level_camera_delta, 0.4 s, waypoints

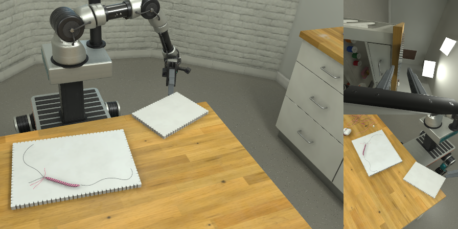R 75 892 1431, -1 2 -100, -2 -100 -2, 46. Camera 904, 5 59 81, 100 -9 0

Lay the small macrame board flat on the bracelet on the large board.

R501508419498498502500
